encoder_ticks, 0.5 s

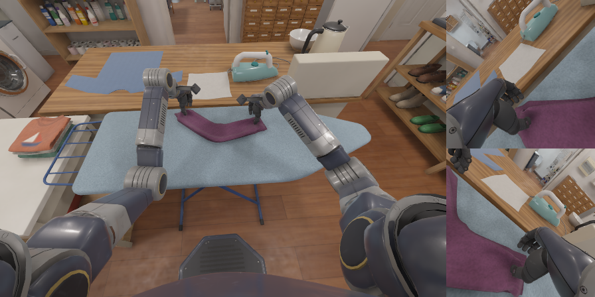R joints 35 54 -60 87 31 -79 28, 597 -173 268, 0 0 -100, 100 7 0, 41, tips 15 19 124, 21 75 125, 4 74 125, -13 74 121, -27 77 109. L joints -6 51 -3 63 6 -77 -5, 672 108 268, 0 0 -100, -97 24 0, 41, tips 15 -18 124, 21 -75 125, 4 -74 125, -13 -74 121, -28 -77 109. Torso joints 556. Base. Camera 106 -6 770, 56 -4 -83, -8 -100 0
2448,2657,1361,3040,2398,1151,2365,41,15,19,124,21,75,125,4,74,125,-13,74,121,-27,77,109,1984,2627,2019,2768,2115,1171,1986,41,15,-18,124,21,-75,125,4,-74,125,-13,-74,121,-28,-77,109,556,0,0,2048

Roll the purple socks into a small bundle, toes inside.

2421,2688,1383,2968,2418,1178,2338,41,15,19,124,21,75,125,4,75,125,-13,75,121,-27,77,109,1979,2685,2019,2669,2115,1213,1986,40,15,-19,124,21,-75,125,4,-75,125,-13,-75,121,-28,-77,109,556,0,0,2048
